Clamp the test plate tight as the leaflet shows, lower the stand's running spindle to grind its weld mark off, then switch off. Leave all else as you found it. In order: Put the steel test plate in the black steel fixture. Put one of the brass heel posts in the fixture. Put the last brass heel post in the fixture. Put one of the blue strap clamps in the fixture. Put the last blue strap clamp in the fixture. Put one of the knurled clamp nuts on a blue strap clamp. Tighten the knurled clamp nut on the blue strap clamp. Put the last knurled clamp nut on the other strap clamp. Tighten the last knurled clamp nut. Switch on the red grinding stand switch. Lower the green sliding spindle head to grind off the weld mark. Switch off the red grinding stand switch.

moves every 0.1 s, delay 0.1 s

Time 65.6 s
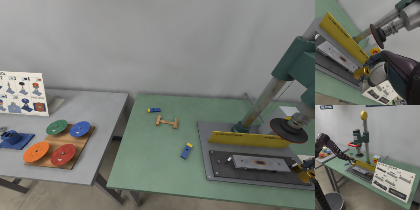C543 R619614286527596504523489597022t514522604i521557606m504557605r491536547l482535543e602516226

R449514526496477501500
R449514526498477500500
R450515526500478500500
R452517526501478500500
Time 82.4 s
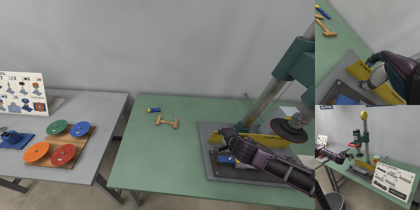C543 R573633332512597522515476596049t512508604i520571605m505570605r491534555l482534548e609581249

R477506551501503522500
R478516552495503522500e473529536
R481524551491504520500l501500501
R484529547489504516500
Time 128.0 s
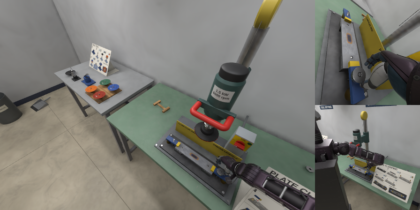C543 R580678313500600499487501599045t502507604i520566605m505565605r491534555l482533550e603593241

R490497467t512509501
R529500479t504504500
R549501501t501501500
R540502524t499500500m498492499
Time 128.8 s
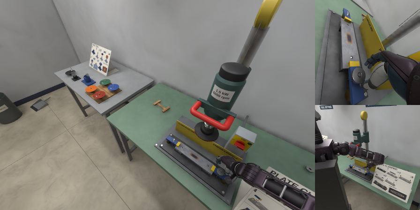C543 R580678313500600499487501599046t502507603i520566605m505565605r491534555l482533550e604591243

R490497466t513510501
R529500479t504504500
R547501499t501501500
R533502513t499500500m498492499
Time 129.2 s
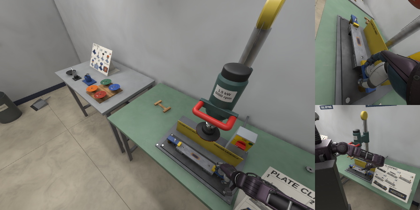C543 R581677305499600501487499599048t514513604i521570606m508577606r491534555l482533550e607592235

R506502514m498489499
R491500509i498493500m500497500
Ri500498500m499500500
Ri500500499m500501500
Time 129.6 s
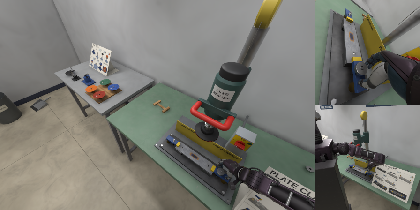C543 R583678309500600500487500599040t513513604i520565606m505565605r491534555l482533550e606590240

Ri500501500m500501500
Ri500501500
hold
R500500500
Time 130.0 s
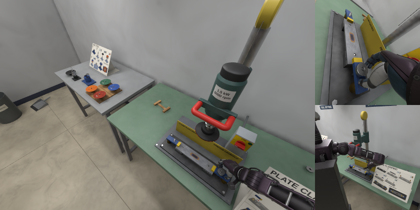C543 R583678309500600500487500599040t513513604i520566605m505566605r491534555l482533550e606590239

R500500500
hold
hold
R503500503
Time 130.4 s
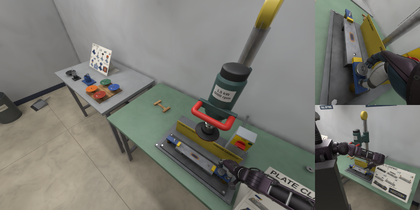C543 R584678309500600500487500599040t513513604i520566605m505566605r491534555l482533550e606590240

R507499507
R507499513
R501499515
R475500508e494510505
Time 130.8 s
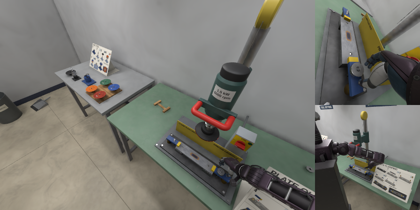C543 R586678313500600500487500599040t513513604i520566605m505566605r491534555l482533550e606589242

R453500495
R461499477
R485498466t514509502
R524499476
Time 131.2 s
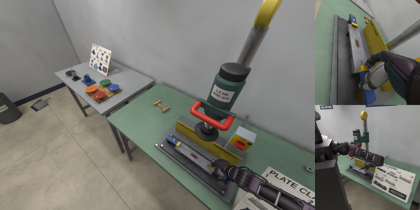C543 R574678308500600500487500599043t511510604i520566605m505566605r491534555l482533550e603594240

R547500498t501501500
R541502523m498493499
R515502533m498489499
R474499523i499496500m499498500
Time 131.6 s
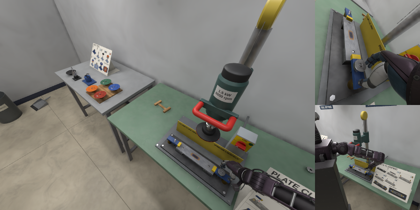C543 R588679310499600500487500599042t513512605i520568605m506567605r491534555l482533550e607588240

R449498502i500499500
R459498477m500501500
R486497466t513510502e504495475
R526500476e511480487
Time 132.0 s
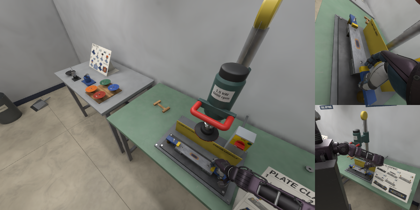C543 R574678308500600500487500599043t511510604i520566605m505566605r491534555l482533550e604594241

R549501498t501502500e511477505
R542502523t499500500e505487522
R515503533m498489499e498501529
R473500523i499496500m500498500e492515516
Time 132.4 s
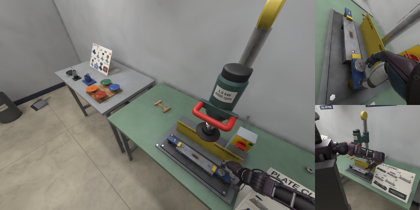C543 R588679310499600500487500599042t513513605i520568605m505567605r491534555l482533550e607587241

R449498501e490521497
R459497477m500501500e496511481
R485497466t513509501
R526500476
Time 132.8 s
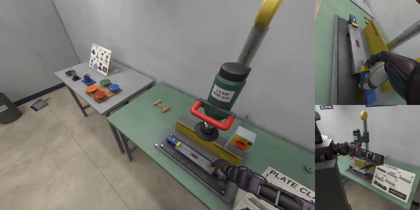C543 R574678308500600500487500599043t511510605i520566605m505566605r491534555l482533550e605593242

R549501499t501501500
R541502523m498493499
R515502533m498489499
R474499523m499498500
